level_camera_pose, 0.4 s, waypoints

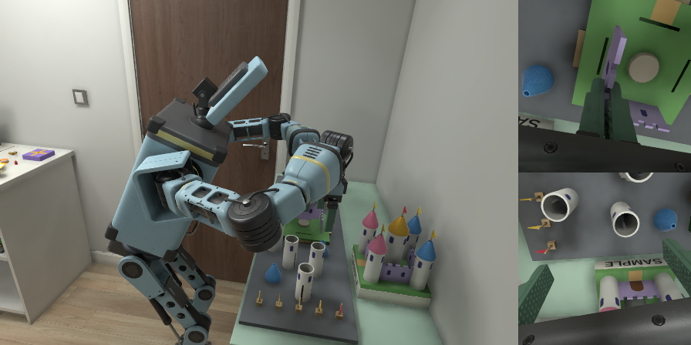R 208 459 775, -1 100 1, 0 -1 100, 110. L 200 569 1012, 0 100 0, 13 0 99, 3. Base. Camera 1570, 2 40 92, 100 -5 0
R552615444499600501500499600110 L550642503500600500513500599003 B500500500

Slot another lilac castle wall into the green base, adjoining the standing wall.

L550653502499600500516500599000
